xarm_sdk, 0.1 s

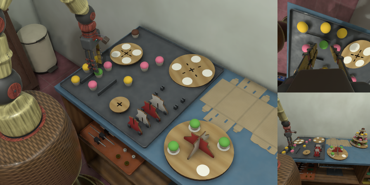R 485 114 884, 0 -1 -100, 94 33 0, 51. Base. Camera -144 -846 1899, 45 50 -74, 68 -73 -7
arm.set_servo_cartesian([485.4, 113.8, 884.3, -180.0, 0.6, 109.4])
arm.set_gripper_position(328)
base.move(0.0, 0.0, 0.0)

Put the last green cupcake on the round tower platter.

arm.set_servo_cartesian([485.2, 117.3, 883.6, -180.2, 0.2, 109.7])
base.move(0.1, 0.0, 0.0)
